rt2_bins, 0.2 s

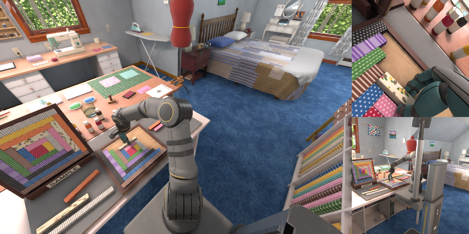R 498 -33 38, -40 0 -92, 92 0 -40, 19, tips 12 24 104, 20 55 105, 6 55 105. Base. Camera -4 98 669, 49 -52 -70, -73 -69 0

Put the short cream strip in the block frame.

0 128 128 128 128 128 128 188 128 126 128 128 131 128 128 131 128 128 128 128
